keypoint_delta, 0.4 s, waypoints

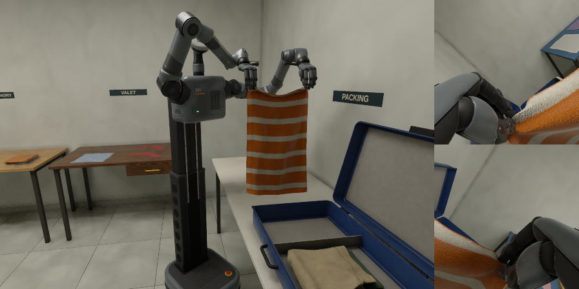R 169 28 1239, 4 96 -27, 17 -27 -95, 0, tips 16 43 121, 24 57 125, 6 58 125, -13 50 121. L 448 30 1278, 3 97 -24, -6 24 97, 0, tips 19 -46 120, 25 -60 125, 6 -58 125, -13 -52 121. Base. Camera 723, 0 25 97, 100 2 0

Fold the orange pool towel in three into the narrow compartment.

R504501494499501502500501502t507529484i498478490m500487494r500501500 L504502496500500501501500501t503475486i498523490m500513494r500501500 B577500502
